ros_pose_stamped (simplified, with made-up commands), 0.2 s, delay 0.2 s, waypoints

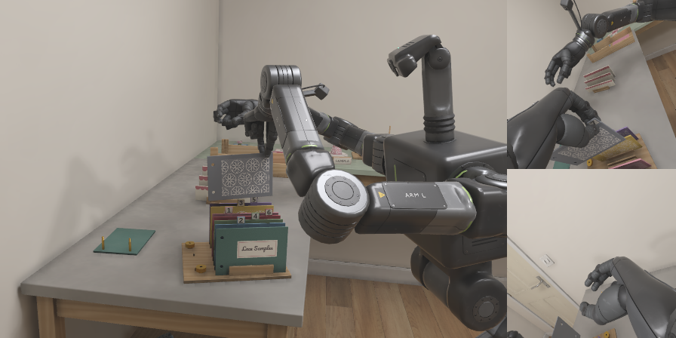R 516 -272 320, 43 86 -27, 90 -43 9, 27, tips 15 26 125, 24 68 126, 6 67 125, -10 40 66, -21 39 59. L 435 -119 263, -1 -20 -98, -13 97 -19, 0, tips 15 -42 123, 24 -53 125, 6 -53 125, -10 -43 56, -22 -42 51. Base. Camera 633 942 477, -15 -96 -23, -99 15 4
right_pose: {position: {x: 0.5157, y: -0.2716, z: 0.3203}, orientation: {x: -0.658, y: -0.450, z: -0.530, w: 0.292}}
right_gripper: {position: 0.0265}
right_thumb: {thumb_x: 0.0152, thumb_y: 0.0261, thumb_z: 0.1246}
right_index: {index_x: 0.0238, index_y: 0.0677, index_z: 0.1257}
right_middle: {middle_x: 0.0064, middle_y: 0.0675, middle_z: 0.1254}
right_ring: {ring_x: -0.0097, ring_y: 0.0398, ring_z: 0.0661}
right_little: {little_x: -0.0212, little_y: 0.0388, little_z: 0.0592}
left_pose: {position: {x: 0.4354, y: -0.1186, z: 0.2630}, orientation: {x: 0.062, y: -0.993, z: 0.098, w: 0.013}}
left_gripper: {position: 0.0000}
left_thumb: {thumb_x: 0.0150, thumb_y: -0.0417, thumb_z: 0.1233}
left_index: {index_x: 0.0237, index_y: -0.0525, index_z: 0.1254}
left_middle: {middle_x: 0.0060, middle_y: -0.0532, middle_z: 0.1245}
left_ring: {ring_x: -0.0099, ring_y: -0.0429, ring_z: 0.0556}
left_little: {little_x: -0.0219, little_y: -0.0418, little_z: 0.0506}
base: {forward: 0.0000, left: 0.0000, turn_left: 0.000}

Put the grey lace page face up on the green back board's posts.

right_pose: {position: {x: 0.5159, y: -0.2713, z: 0.3203}, orientation: {x: -0.660, y: -0.449, z: -0.528, w: 0.289}}
right_thumb: {thumb_x: 0.0152, thumb_y: 0.0262, thumb_z: 0.1245}
right_index: {index_x: 0.0238, index_y: 0.0676, index_z: 0.1257}
right_ring: {ring_x: -0.0098, ring_y: 0.0399, ring_z: 0.0661}
right_little: {little_x: -0.0209, little_y: 0.0387, little_z: 0.0600}
left_pose: {position: {x: 0.5044, y: -0.1460, z: 0.3341}, orientation: {x: 0.327, y: -0.922, z: 0.184, w: 0.091}}
left_thumb: {thumb_x: 0.0212, thumb_y: -0.0816, thumb_z: 0.0974}
left_index: {index_x: 0.0176, index_y: -0.0295, index_z: 0.1125}
left_middle: {middle_x: 0.0044, middle_y: -0.0334, middle_z: 0.1122}
left_ring: {ring_x: -0.0100, ring_y: -0.0431, ring_z: 0.0556}
left_little: {little_x: -0.0212, little_y: -0.0410, little_z: 0.0510}
